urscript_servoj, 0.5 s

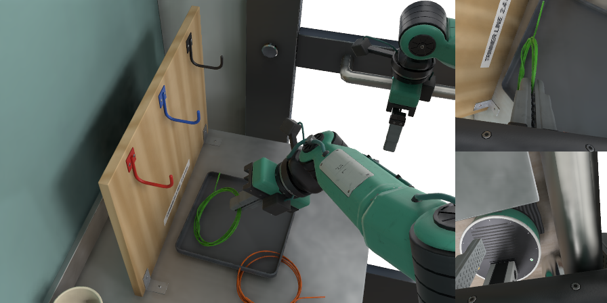R joints 5 13 -2 103 14 -106 5, 483 -312 980, 0 1 -100, 0 -100 -1, 110. L joints 61 -10 -117 43 29 -52 24, 712 -79 927, 67 8 -73, -69 -28 -67, 2. Torso joints 931. Camera 530 454 1728, 23 -61 -76, -94 -33 -2
servoj([0.0786, 0.2286, -0.0380, 1.7957, 0.2481, -1.8587, 0.0896]) # right
rq_move(0) # right
servoj([1.0636, -0.1732, -2.0343, 0.7526, 0.5133, -0.9081, 0.4119]) # left
rq_move(250) # left
set_torso([0.931])

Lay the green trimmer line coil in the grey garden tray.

servoj([0.9934, -0.1907, -1.9113, 0.6292, 0.7820, -0.7977, 0.1278]) # left
rq_move(255) # left
